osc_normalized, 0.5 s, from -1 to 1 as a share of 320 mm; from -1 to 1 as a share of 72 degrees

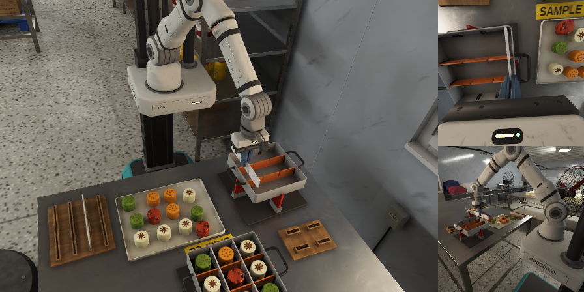R 623 129 171, 0 0 -100, 5 -100 0, 3. Base. Camera 1299 -291 933, -67 32 -67, 36 93 8

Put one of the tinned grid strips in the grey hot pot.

[0.008, 0.160, -0.035, -0.001, -0.001, 0.006, 1.00, 0.000, 0.000, 0.000]
